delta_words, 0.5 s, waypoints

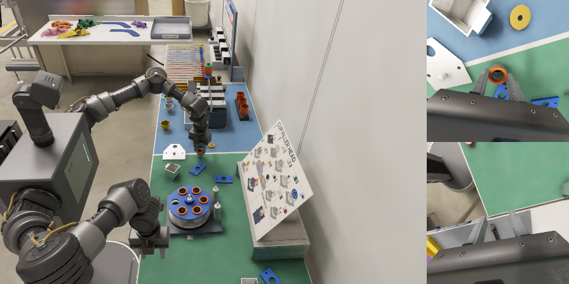R -163 851 468, 0 100 0, 100 0 3, 48. L -41 1017 1157, 0 100 0, 90 0 -43, 38. Base. Camera 1869, 2 64 77, 100 -3 0

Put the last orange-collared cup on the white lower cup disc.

R right 0 L left 8 up 67 near 33 cw 6 close 10 B500500500
